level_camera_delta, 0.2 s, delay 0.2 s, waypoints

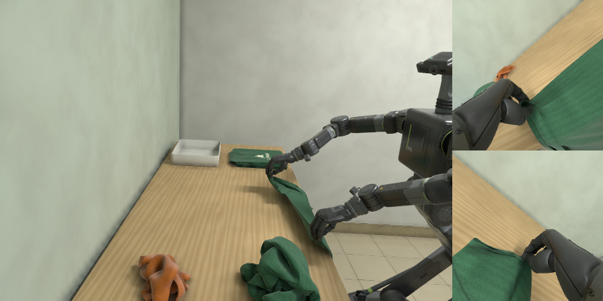R 251 584 1533, -35 94 2, -94 -35 5, 0, tips 10 57 117, 20 50 123, 3 63 128, -13 51 122, -28 53 109. L 354 613 1046, -26 97 1, 97 26 -5, 0, tips 15 -45 122, 16 -61 125, 4 -60 126, -13 -53 121, -27 -55 109. Base. Camera 678, 1 29 96, 100 -5 0

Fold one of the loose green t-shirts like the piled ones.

R497502501500500499500t510517489i500488494m502482492r500501500l500500500 L497501500500499499499t504471483i503523491m500512494r500500500 B586500500
